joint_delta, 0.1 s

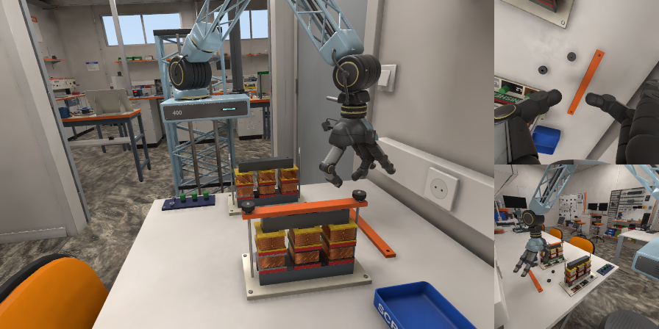R joints -41 47 -3 95 6 38 -75, 609 449 133, -2 1 -100, -33 94 2, 39, tips 0 -38 162, 30 121 160, 0 25 160, -30 125 157. Torso joints 535. Camera 1231 133 430, -94 7 -34, 9 99 -6

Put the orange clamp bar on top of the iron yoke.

R481547478457534492575490t500508496i500504496m500498500r500500500
